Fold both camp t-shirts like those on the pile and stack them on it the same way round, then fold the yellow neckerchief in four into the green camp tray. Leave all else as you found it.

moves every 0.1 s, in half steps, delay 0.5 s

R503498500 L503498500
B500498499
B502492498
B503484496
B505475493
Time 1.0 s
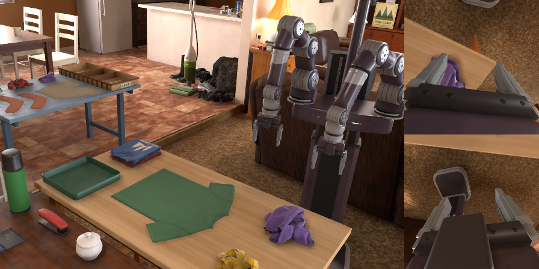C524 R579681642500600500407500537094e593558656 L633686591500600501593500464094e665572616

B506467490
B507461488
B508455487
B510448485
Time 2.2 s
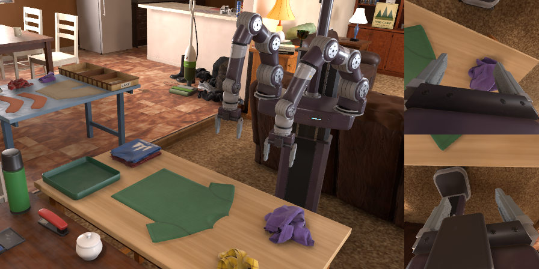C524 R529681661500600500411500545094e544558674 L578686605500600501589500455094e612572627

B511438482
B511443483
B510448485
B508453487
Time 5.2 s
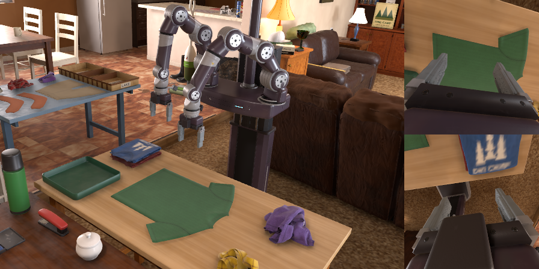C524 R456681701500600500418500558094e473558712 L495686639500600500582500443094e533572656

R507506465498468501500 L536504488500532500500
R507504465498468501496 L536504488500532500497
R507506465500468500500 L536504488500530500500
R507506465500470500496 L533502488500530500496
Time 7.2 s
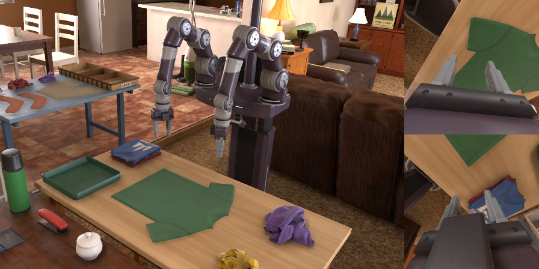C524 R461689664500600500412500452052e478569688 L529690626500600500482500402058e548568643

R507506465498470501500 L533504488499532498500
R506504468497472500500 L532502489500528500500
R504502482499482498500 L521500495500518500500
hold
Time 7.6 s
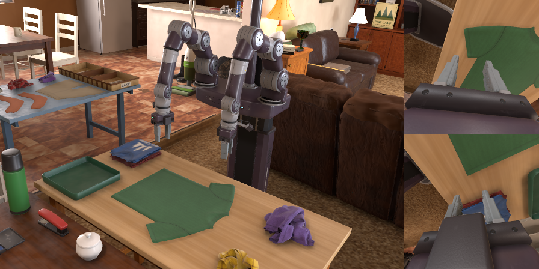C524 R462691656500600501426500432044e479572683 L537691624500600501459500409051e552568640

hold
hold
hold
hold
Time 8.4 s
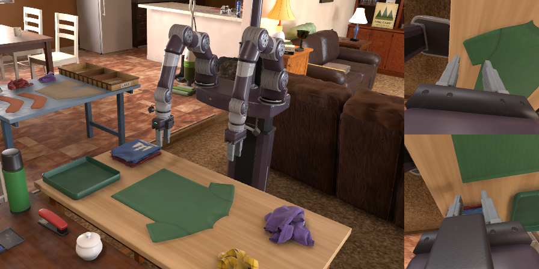C524 R463692650500600500441500419039e480575680 L543692621500600500441500419047e556568638

hold
R501500502
R501508502e499510498 L501506502e500508500
R501522502e499524498 L501522502e500524500
R501536502e499536498 L501536502e499538498
R501546502e499546496 L501546502e496546495
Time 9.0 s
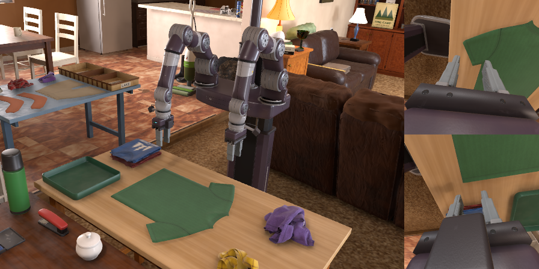C524 R463692650500600500441500419039e480575680 L543692621500600500441500419047e556568638

R501546502e499546496 L501546502e496546495
R501538502e500540500 L501540502e499540498
R501536502e500540500 L501538502e499540498
R500536503e500540500 L501536502e500540500
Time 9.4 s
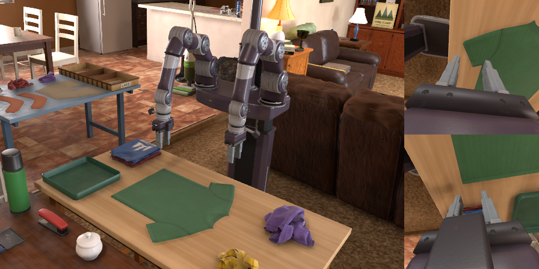C524 R463696650500600500441500419039e480577680 L543696621500600500441500419047e556570638

R500538503e500540500 L500538503e500540500
R501538502e502540499 L500538503e500540500
R501534502e502538499 L501534502e501538502
R501526502e502530503 L500524500e504530505
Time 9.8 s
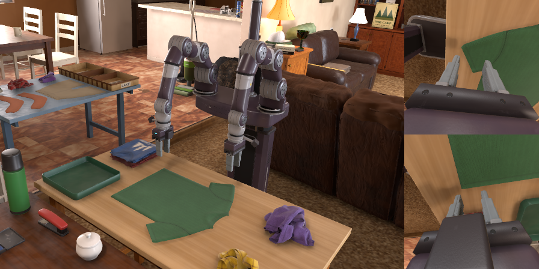C524 R463706650500600500441500419039e480587679 L543706621500600500441500419047e555580637

Re502518503 L501512502e504516505
hold
L501498502
hold
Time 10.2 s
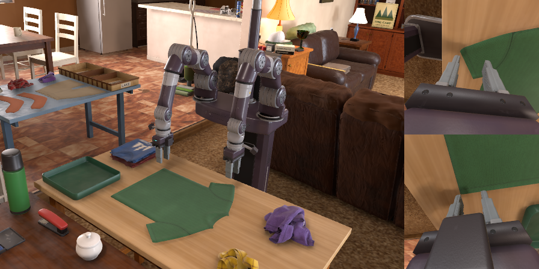C524 R463714650500600500441500419039e480596679 L543715622500600500441500419047e555589637

hold
R501516504 L497514502
R503530508 L494530505498500501500
R504536509 L492536506
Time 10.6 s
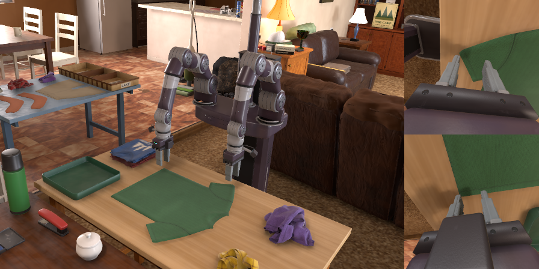C524 R463717650500600500441500419039e480600680 L543717621500600500441500419047e556593638

R504536509500500503500 L492536506
R504536509 L494536505
R503532508 L495532506
R502518506 L496518505
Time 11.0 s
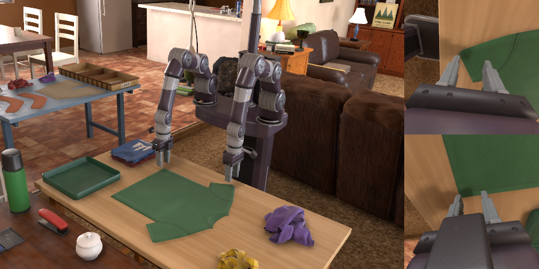C524 R463719650500600500441500419039e480601679 L542719622500600500441500419047e555594637

hold
hold
hold
R501500502
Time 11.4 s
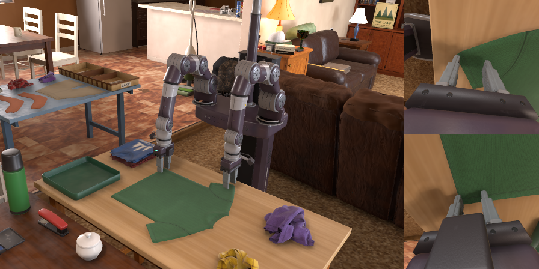C524 R464728652499600500441500419039e478608676 L540728623500600500441500419047e550603634

R501502502 L500502500
R501504502
L501502502
R501504502 L501504502
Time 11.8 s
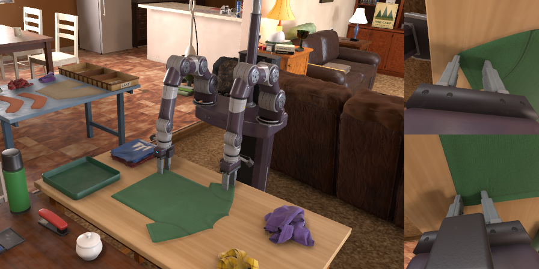C524 R464729652499600500441499419039e478608676 L540729623500600500441500419047e550603634

L501504502
L500502500
L500502500
L500504500
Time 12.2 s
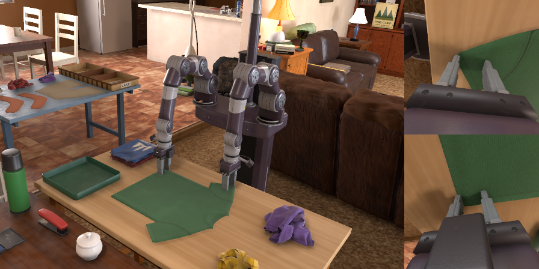C524 R464729652499600500441499419039e478608676 L540729623500600500441500419047e549604634

hold
hold
R501502502
hold
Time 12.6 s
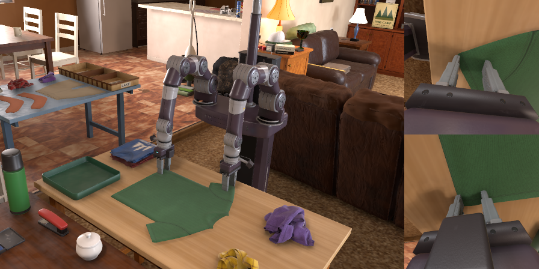C524 R464729652499600500441499419039e478609676 L540730623500600500441500419047e549604633

hold
R501504502500500500493 L501502502498500501490
L501504502498500501490
R502502503 L501504502500500500503
hold
R502504503502500499495 L501502502500500500490
L501502502500500500490
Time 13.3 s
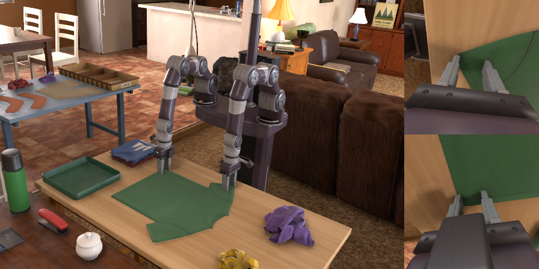C524 R464729652499600500441499419038e478609676 L540731623500600500441500419042e549605633

hold
L501504502498500501503
R502504503500500500493 L501504502498500501496
L501502502
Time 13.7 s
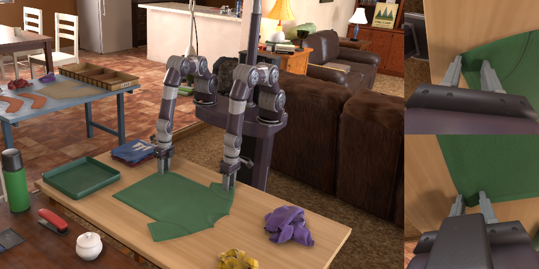C524 R464729652499600500441499419028e478609676 L540731623500600500441500419032e549605633

hold
hold
R501502502500500497495 L501504502500500500490
L501504502500500500490
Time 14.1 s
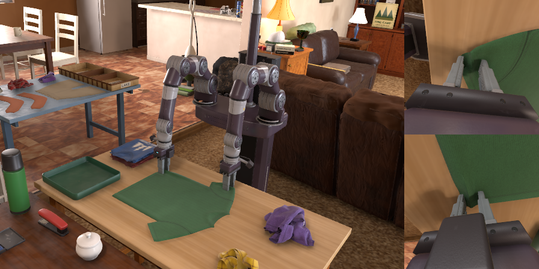C524 R464729652499600500441499419021e478609676 L540731623499600499441499419033e549605633

R501504502 L501502502500500500503
hold
R502504503500500500494 L501504502500500500490
L501504502500500500490
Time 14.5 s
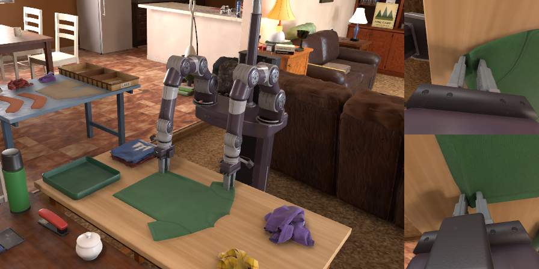C524 R464729652499600500441499419016e478609676 L540731623499600500441499419017e549605633

hold
L501502502500500500503
R501502504502500499497 L501502502500500500497
hold
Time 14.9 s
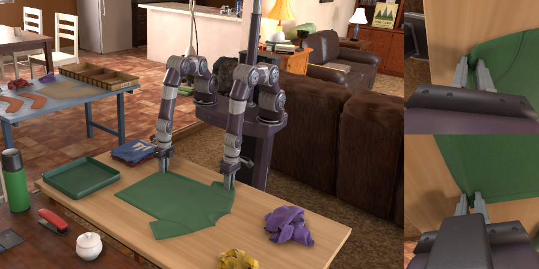C524 R464729652500600500441499419011e478609676 L540731623499600500441499419019e549605633

R501504502 L501504502500500500503
hold
L501502502499500498495
hold
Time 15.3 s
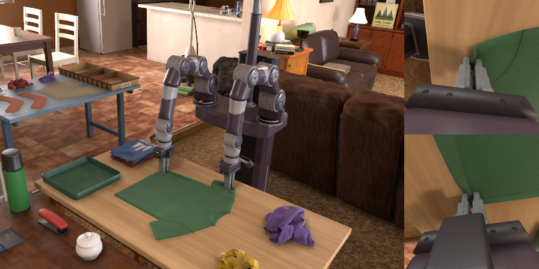C524 R464729652500600500441499419006e478609676 L540731623499600500441499419009e549605633

L501504502
hold
hold
hold
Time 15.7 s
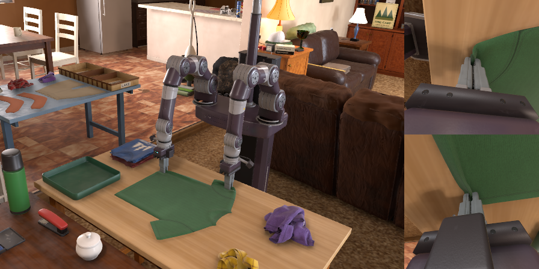C524 R464729652500600500441500419006e478609676 L540731623499600499441499419007e549605633

hold
hold
L501502502
hold
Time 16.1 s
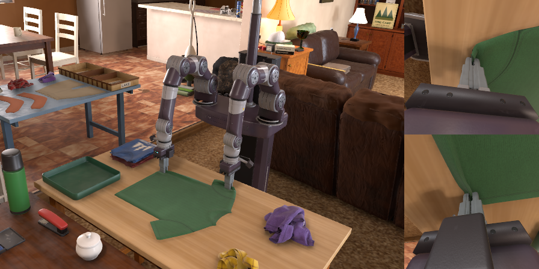C524 R464729652500600500441500419006e478609676 L540731623500600499441499419003e549605633

L501504502
hold
hold
hold
hold
hold
hold
L501502502
hold
L501504502
hold
hold
hold
hold
hold
hold
hold
hold
L501502502
hold
L501504502
hold
hold
hold
hold
hold
hold
hold
hold
hold
hold
L501502502
hold
L501504502
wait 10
R501494504 L504494505
R502488506 L505486506503500500500
R506488508500500500495 L507486510
R508490511 L508490511
R511492515 L511494515
R512496516 L513496518
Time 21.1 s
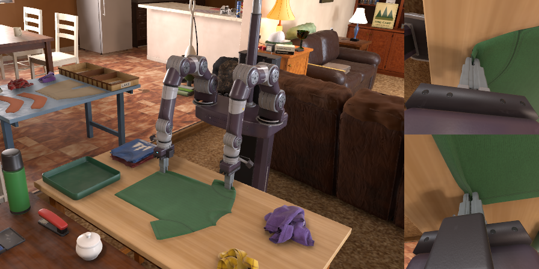C524 R464729652500600500441500419006e478609676 L540731623500600499441499419003e549605634

R514496519 L515498521
R518496524e501496502 L518498524e509498516
R520498527e505490504 L521498529
R524498532e509492509 L524498532e500496503
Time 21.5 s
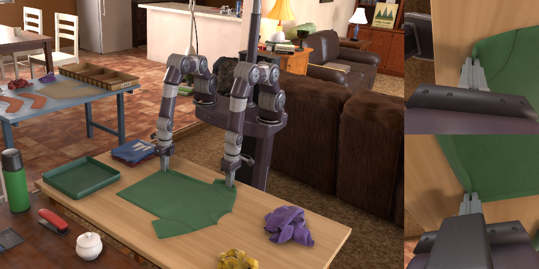C524 R465727654500600500441500419004e479606677 L541728624500600500441500419003e550602634

R527498537e508496507 L526498536e491494494
R527498537e511492509 L528498539e496496498
R531498542e513494511 L531500542e502500506
R534496547e513490511 L533498545e503500510
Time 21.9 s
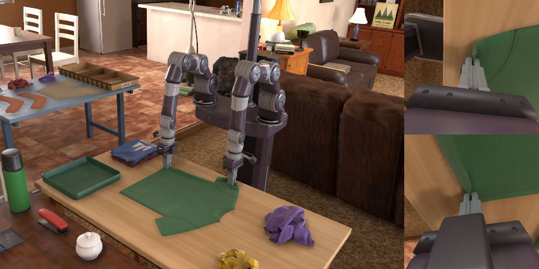C524 R468727659500600500441500419004e480604678 L545728629500600500441500419003e552601638

R538496549e514492512 L537498550e500502507
R537500547 L536500546
R522500531 L524500529
Re512500516
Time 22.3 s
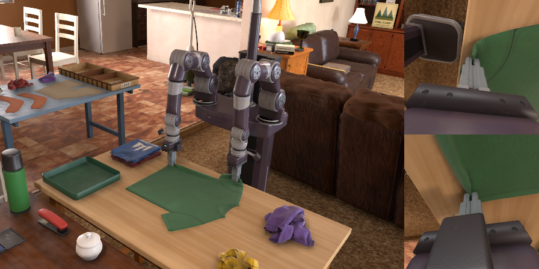C524 R474727666500600500441500419004e483602681 L550727637500600500441500419003e552600638

R501500502
R500500500500498500500
hold
hold
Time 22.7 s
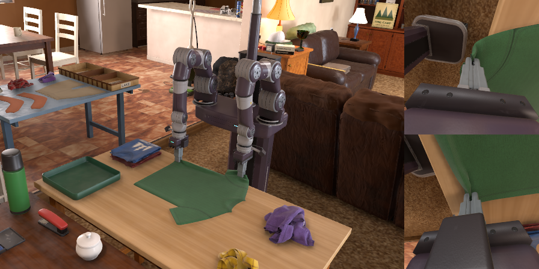C524 R481726675500600500441500419004e485600683 L557727646500600500441500419003e552601639

hold
hold
hold
hold
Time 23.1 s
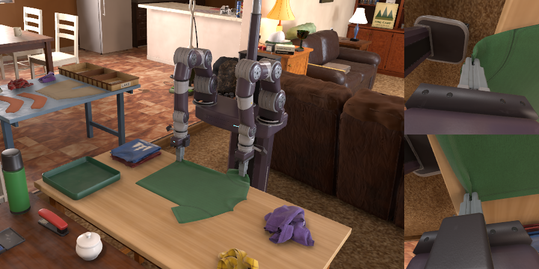C524 R481727677500600500441500419004e485600683 L558727647500600500441500419003e552601640

R498494501502500499500 L499480498503500498500
R498490501505500496500e503496515 L495460494505500496500e509478506
R499488498506500495500e503496515 L494456492505500494500e513456515
R500490497506500495500e500496507 L490460490507500492500
R499490498506500495500 L488464487506500495500
R496492498506500495500 L489468481506500495500
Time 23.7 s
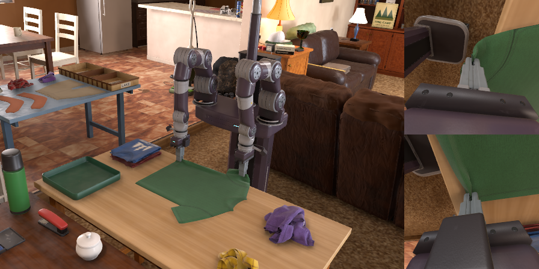C524 R481726677500600500441500419004e485600683 L558727647500600501441501419003e553599640

R498494497505500496500 L491476481505500496500
R499496498503500498500 L488482487503500498500
R499496498503500498500 L487484489504500499500
R498494497503500498500 L488484487504500499500
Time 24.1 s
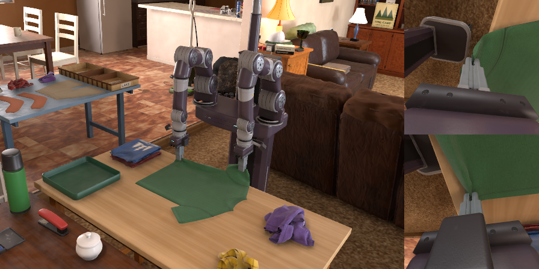C524 R481724676503600505441506419004e486599685 L556718645504600505441506419003e555590643

R496494495505500496500 L485482479505500496500
R496494495505500496500 L482482471505500494500
R496496495505500496500 L479484471505500494500
R495496494505500496500 L478486469505500496500
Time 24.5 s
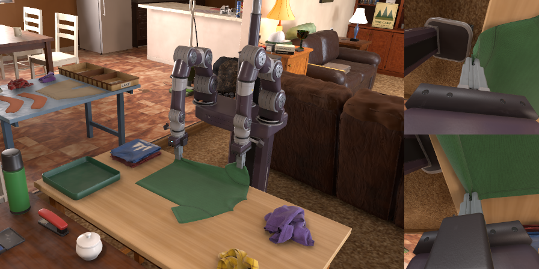C524 R480723675506599508442510419004e485599685 L553713641506599508442510419003e556587643

R494496495505500496500 L476488468503500498500
R494496495505500496500 L476490468505500496500
R495498494506500495500 L478492469505500496500
R495498494505500496500 L476494468505500496500
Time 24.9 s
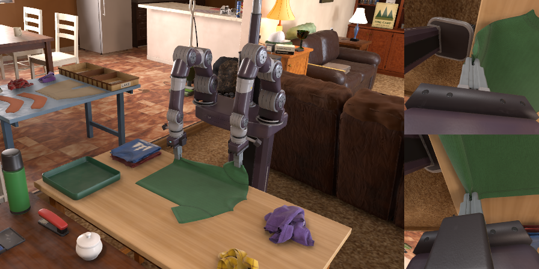C524 R480722674508599511442514420004e484599685 L550710636509599512442515420003e556585643

R495498494505500496500 L476500468505500496500
R495500494505500496500 L476502468505500496500
R495500494505500496500 L476506468505500496500
R495500494505500496500 L476508468503500498500
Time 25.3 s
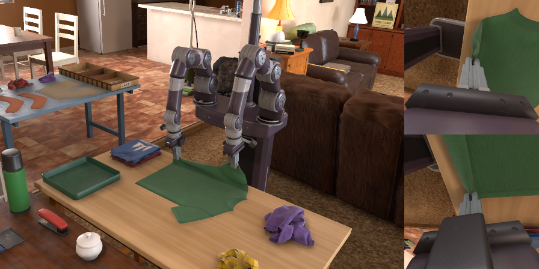C524 R478722672511598515442519420004e483600684 L544707629512598516442520421003e555587641

R495500494505500496500 L476510471503500498500
R496502495506500495500 L477510472505500496500
R496502495506500495500 L479514471505500496500
R495502494505500496500 L479518471505500496500
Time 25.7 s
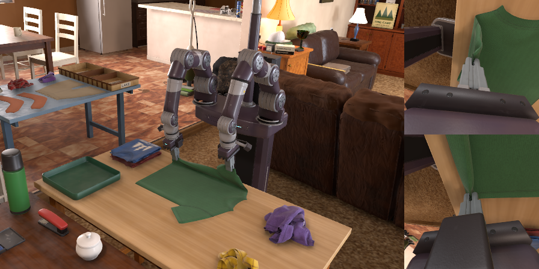C524 R477722670514597519443524421004e482602682 L538707620515597520443525422003e551592635

R496504495505500496500 L480522473504500495500
R496504495506500495500 L482526476504500495500
R496504498506500495500 L485528479505500496500
R497506500505500496500 L488528484505500496500
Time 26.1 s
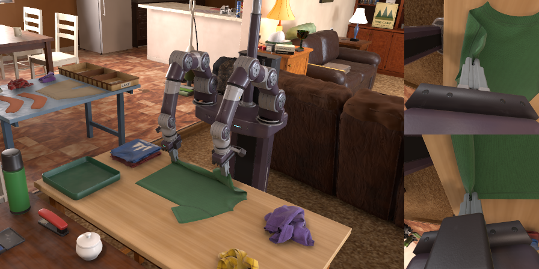C524 R476722669517596523444529423004e481604680 L534709614517596524444529423003e549597631

R499506498505500496500 L494522492
R499506498506500495500 L499510498
hold
hold
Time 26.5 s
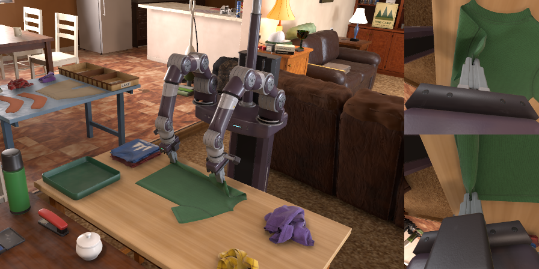C524 R475723667520594527445534424004e479607678 L529714608521594528445534424003e545607626

Le496500491
R501500502 L502504503498500501500
R501502502498500501500 L505518506495500504500
R501504502497500502500 L507526510491500509500
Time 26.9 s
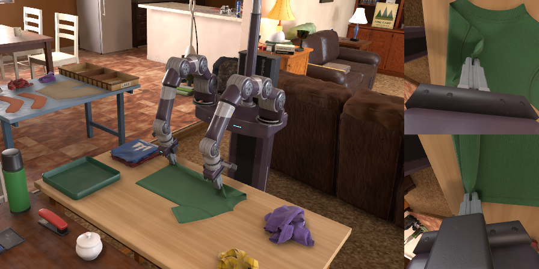C524 R474725666523592532446539426004e477611676 L527719605522593530445537425003e543613624

R501504502497500502500 L505526511490500510500
R501504502497500502500 L503522508489500508500
R501502502495500504500 L504518505489500508500
R500502500495500504510 L502512503490500507510
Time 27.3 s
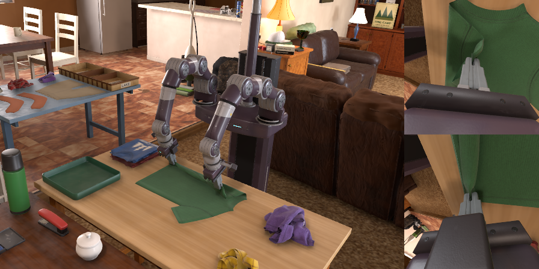C524 R474725667523592532446539426004e477611676 L527720605522593529445536425003e543613624

R500500500498500501504 L502504503494500505505
L501500502495500504506
hold
R501500502498500501509
